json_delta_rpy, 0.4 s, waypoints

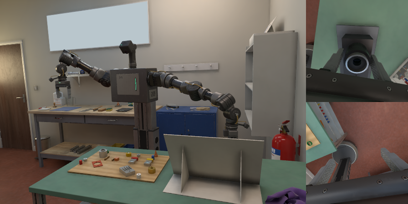R 454 -365 390, 0 0 -100, 0 -100 0, 110. L 314 826 97, 0 0 -100, 94 34 0, 63. Base. Camera 1616 1049 557, -87 -48 -14, -48 88 -4

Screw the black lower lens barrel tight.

{"right": {"position": {"x": 0.1, "y": -0.1, "z": 0.0}}, "left": {"position": {"x": 0.2, "y": 0.4, "z": -0.6}, "rotation": {"roll": 0.0, "pitch": -0.1, "yaw": 57.6}}}
